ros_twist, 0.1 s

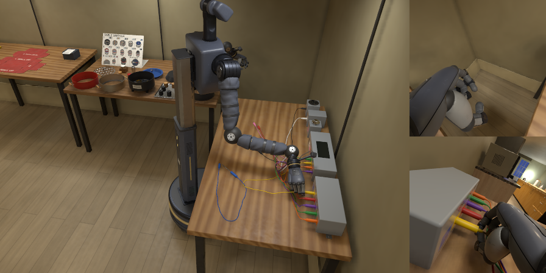R 265 -740 871, 8 -46 -88, -48 -79 37, 0, tips 13 44 105, 20 48 107, 7 44 63, -10 42 56, -22 41 51. L 439 349 1025, 14 -31 -94, -91 -42 0, 12, tips 17 -27 107, 17 -66 108, 6 -44 74, -10 -40 66, -21 -39 60. Base. Camera -520 -1589 2032, 25 76 -60, 95 -33 -1

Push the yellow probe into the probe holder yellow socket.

right_twist: {linear: {x: -0.013, y: 0.009, z: 0.001}, angular: {x: 0.00, y: 0.00, z: 0.00}}
right_gripper: {position: 0.000}
right_thumb: {thumb_x: 0.000, thumb_y: 0.000, thumb_z: 0.000}
right_index: {index_x: 0.000, index_y: 0.000, index_z: 0.000}
right_middle: {middle_x: 0.000, middle_y: 0.000, middle_z: 0.000}
right_ring: {ring_x: 0.000, ring_y: 0.000, ring_z: 0.000}
right_little: {little_x: 0.000, little_y: 0.000, little_z: 0.000}
left_twist: {linear: {x: 0.000, y: 0.000, z: 0.000}, angular: {x: 0.00, y: 0.00, z: 0.00}}
left_gripper: {position: 0.012}
left_thumb: {thumb_x: 0.000, thumb_y: 0.000, thumb_z: 0.000}
left_index: {index_x: 0.000, index_y: 0.000, index_z: 0.000}
left_middle: {middle_x: 0.000, middle_y: 0.000, middle_z: 0.000}
left_ring: {ring_x: 0.000, ring_y: 0.000, ring_z: 0.000}
left_little: {little_x: 0.000, little_y: 0.000, little_z: 0.000}
cmd_vel: {linear: {x: 0.000, y: 0.000}, angular: {z: 0.00}}
